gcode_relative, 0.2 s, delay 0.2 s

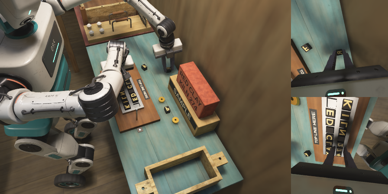R 353 53 50, -7 21 -97, -95 -31 0, 33. L 608 154 26, 15 4 -99, 97 19 16, 26. Base. Camera 437 -598 845, 4 57 -82, 100 -4 3

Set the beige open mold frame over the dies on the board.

T1 G91 G1 X12.9 Y-23.1 Z36.1 A-1.1 B-0.1 C6.9 S33.2
T2 G91 G1 X-1.9 Y-1.3 Z16.5 A0.0 B0.1 C-2.0 S0.3
